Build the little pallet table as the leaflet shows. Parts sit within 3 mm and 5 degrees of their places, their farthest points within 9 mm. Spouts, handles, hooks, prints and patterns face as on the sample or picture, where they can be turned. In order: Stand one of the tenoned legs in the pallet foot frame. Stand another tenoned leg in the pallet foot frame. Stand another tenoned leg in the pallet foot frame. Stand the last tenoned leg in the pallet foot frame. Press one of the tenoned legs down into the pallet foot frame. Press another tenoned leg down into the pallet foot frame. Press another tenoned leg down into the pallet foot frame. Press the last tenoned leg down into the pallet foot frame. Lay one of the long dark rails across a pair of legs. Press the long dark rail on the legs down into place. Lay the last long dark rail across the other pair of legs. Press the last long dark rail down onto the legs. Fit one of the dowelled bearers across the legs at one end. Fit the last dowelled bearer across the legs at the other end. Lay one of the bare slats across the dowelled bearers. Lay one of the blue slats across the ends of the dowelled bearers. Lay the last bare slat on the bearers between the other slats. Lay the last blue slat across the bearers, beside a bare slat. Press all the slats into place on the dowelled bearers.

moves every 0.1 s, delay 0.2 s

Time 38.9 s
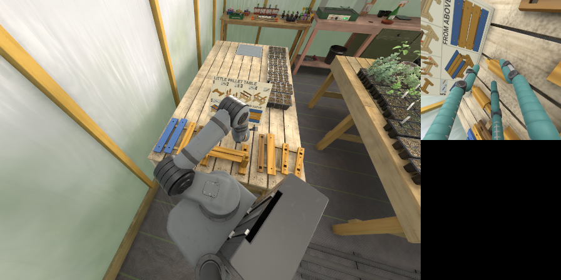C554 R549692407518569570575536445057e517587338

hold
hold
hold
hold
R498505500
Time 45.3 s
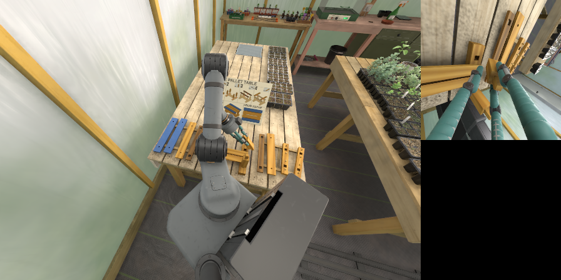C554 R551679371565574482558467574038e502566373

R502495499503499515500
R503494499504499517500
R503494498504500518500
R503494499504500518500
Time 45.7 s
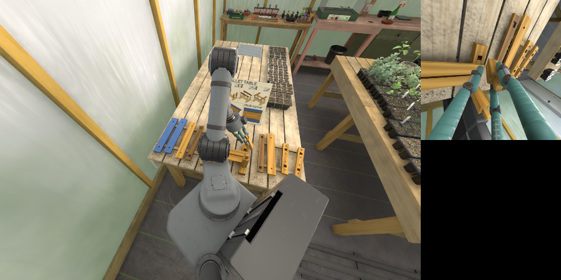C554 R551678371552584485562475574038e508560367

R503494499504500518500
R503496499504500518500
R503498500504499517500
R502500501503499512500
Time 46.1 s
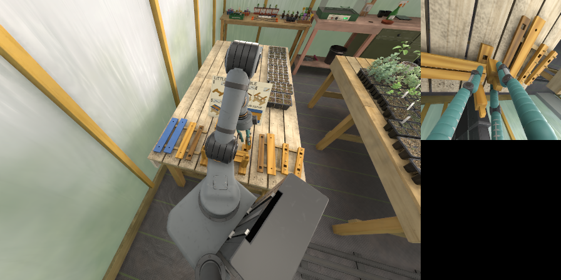C554 R552675370524597492568489572038e524551352

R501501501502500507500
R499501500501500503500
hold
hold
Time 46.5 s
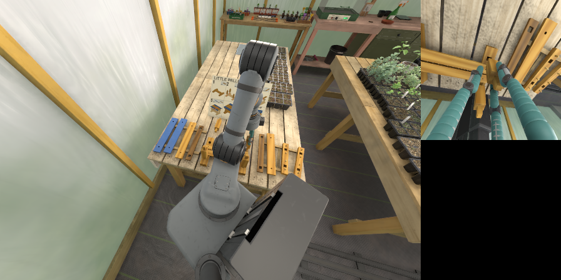C554 R553675371512599496569495572038e531550349

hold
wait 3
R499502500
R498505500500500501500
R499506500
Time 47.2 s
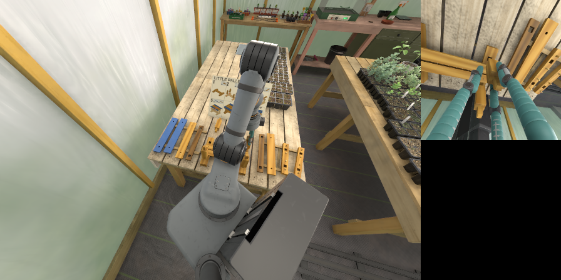C554 R553675371512599496569495572038e531550349

R500506500
R500505500
R499505500
R500505500
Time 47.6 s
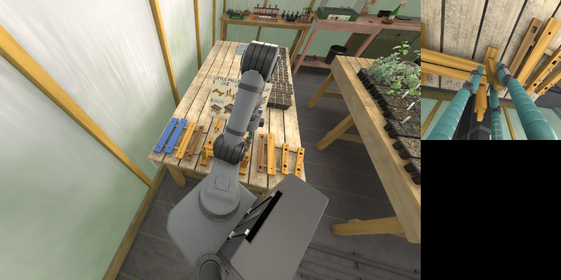C554 R552678371511599495569496572038e532551351

R500505500
hold
hold
hold
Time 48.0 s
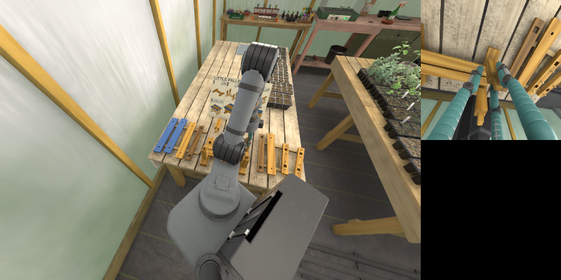C554 R552680371511599496569495572038e532552352

hold
hold
R501500499499500500519
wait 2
R500499500
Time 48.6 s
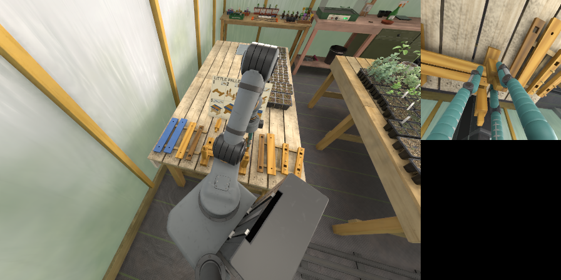C554 R552680371511599496569496572038e533552352

hold
hold
hold
hold
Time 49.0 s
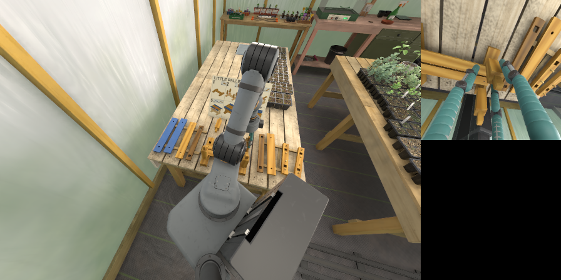C554 R552680370511599495569496572057e532552352

R500495500500500497500
R500489500500500494500
R499480500500500489500
R499473501500500484500
R498468503501500483500
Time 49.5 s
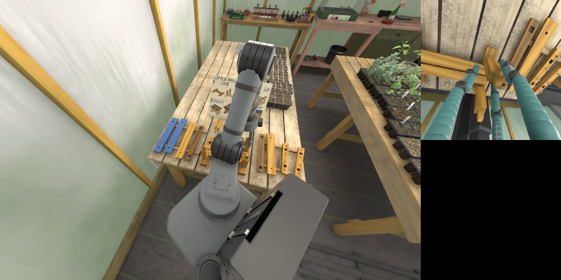C554 R552675370520598495568490573057e526550350

R496467506502499485500
R491474513504495486500
R485482522506492486500
R477491531508490486500
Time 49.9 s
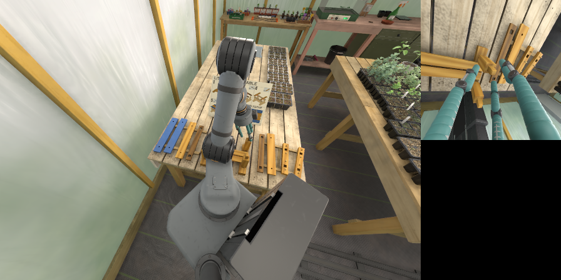C554 R551663372539592498563475573057e514546344

R472498537509489486500
R468506542509488489500
R466511545509487492500
R466516546510486496500
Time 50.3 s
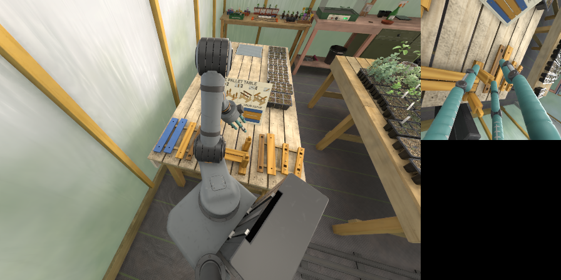C554 R540661389557580518542453578057e496548349

R466520545510486500500
R467524543510486504500
R469527541510487506500
R472530537511487509500
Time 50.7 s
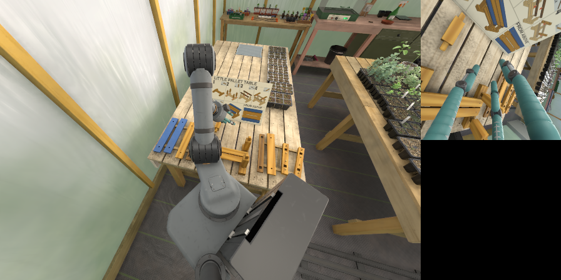C554 R525669408553575541525441577057e488557362

R475532534511487511500
R481535527511488512500
R486535521511490511500
R491529512508492509500
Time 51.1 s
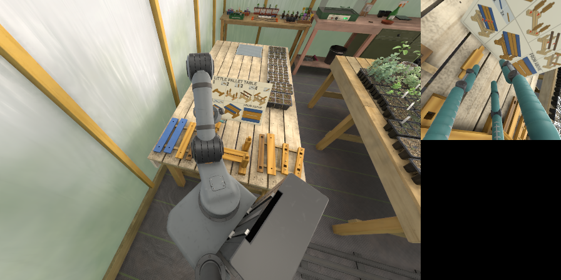C554 R515681422536573558520433572057e488566372

R496520505506494505500
R501510500
R502504499
hold
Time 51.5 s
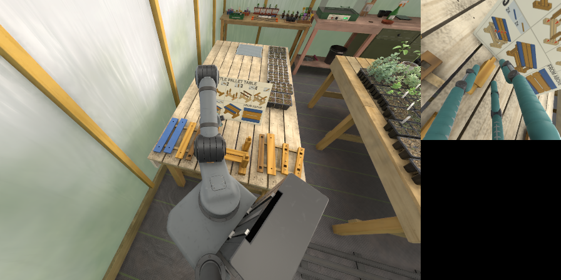C554 R511692426522568569519427566057e494583384

hold
hold
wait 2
R502505501
R502510502500500501500
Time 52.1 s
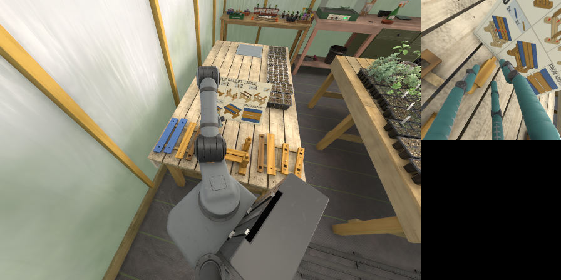C554 R512692426522569569519427566057e495583384

R502512501
R501513500
R500513500
R499512500
